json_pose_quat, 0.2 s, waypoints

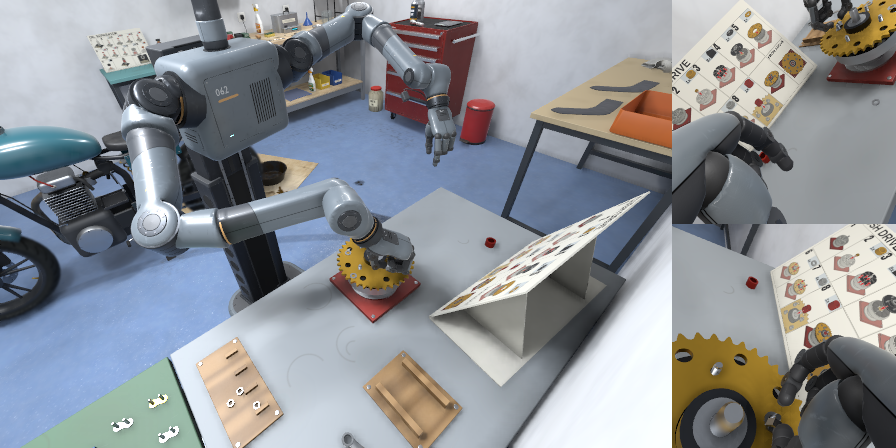R 619 -59 114, -5 1 -100, 75 66 -3, 6, tips 17 30 108, 25 62 109, 6 43 74, -13 40 67. L 517 347 184, 0 0 -100, -76 65 0, 36, tips 17 -10 124, 27 -82 125, 6 -44 75, -13 -40 67. Base. Camera 851 -485 668, -51 56 -66, 77 63 -6
{"right": {"position": [0.619, -0.059, 0.114], "rotation": [0.027, -0.413, -0.910, 0.004], "gripper": 0.006, "thumb": [0.017, 0.030, 0.108], "index": [0.025, 0.062, 0.109], "middle": [0.006, 0.043, 0.074], "ring": [-0.013, 0.040, 0.067]}, "left": {"position": [0.517, 0.347, 0.184], "rotation": [0.002, 0.419, -0.908, 0.001], "gripper": 0.036, "thumb": [0.017, -0.010, 0.124], "index": [0.027, -0.082, 0.125], "middle": [0.006, -0.044, 0.075], "ring": [-0.013, -0.040, 0.067]}, "base": [0.000, 0.000, 0.000]}

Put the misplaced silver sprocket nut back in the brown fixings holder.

{"right": {"position": [0.620, -0.059, 0.123], "rotation": [0.027, -0.389, -0.921, 0.005], "middle": [0.006, 0.043, 0.075], "ring": [-0.013, 0.040, 0.066]}, "left": {"thumb": [0.016, -0.010, 0.124], "index": [0.026, -0.082, 0.125]}}
